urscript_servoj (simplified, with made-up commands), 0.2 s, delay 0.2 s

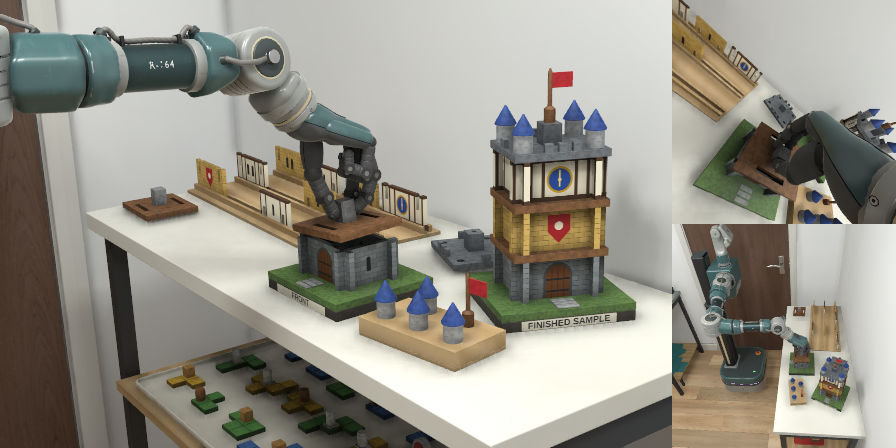R joints 75 85 -79 93 76 -45 13, 548 -477 112, 8 -6 -100, 100 0 8, 14, tips 15 32 124, 25 60 126, 6 61 125, -10 43 56, -22 42 51. Torso joints 616. Base. Camera -111 -1461 438, 53 80 -28, 83 -56 -4
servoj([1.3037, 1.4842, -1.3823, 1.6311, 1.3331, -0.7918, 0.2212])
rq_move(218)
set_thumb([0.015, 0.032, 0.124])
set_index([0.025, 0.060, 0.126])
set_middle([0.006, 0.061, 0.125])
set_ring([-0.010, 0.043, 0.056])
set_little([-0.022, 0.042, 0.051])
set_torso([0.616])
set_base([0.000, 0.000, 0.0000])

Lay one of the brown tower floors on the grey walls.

servoj([1.2843, 1.4905, -1.3891, 1.6199, 1.3781, -0.7343, 0.1952])
rq_move(255)
set_thumb([0.018, 0.056, 0.114])
set_index([0.021, 0.045, 0.120])
set_middle([0.005, 0.050, 0.120])
set_ring([-0.010, 0.043, 0.055])
set_little([-0.021, 0.041, 0.051])
set_base([0.000, 0.000, -0.0003])
